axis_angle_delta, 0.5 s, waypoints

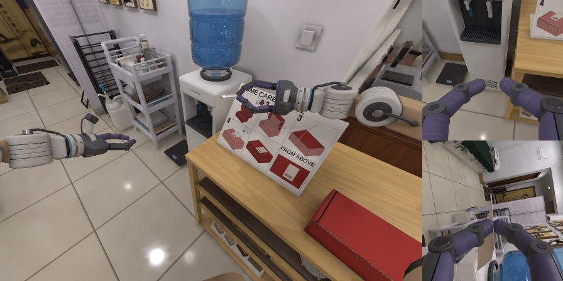R 514 -229 341, 63 76 -15, 30 -6 95, 0, tips 0 -5 145, 0 6 146. L 576 135 197, 57 -63 -53, -74 -67 0, 16, tips 0 16 146, 0 -16 147. Base. Camera 102 -23 583, 70 -19 -68, -27 -96 0

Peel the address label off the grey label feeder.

right position: -3.5 9.2 -5.5; rotation: 0.10 0.23 0.97 0.4; gripper: 0.0; thumb: 0.0 1.1 -0.6; index: 0.0 -1.7 -0.9
left position: 0.0 0.0 0.0; rotation: -0.55 -0.64 -0.53 0.5; gripper: 1.6; thumb: 0.0 0.0 -0.1; index: 0.0 0.0 0.1
base: 0.0 0.0 0.0
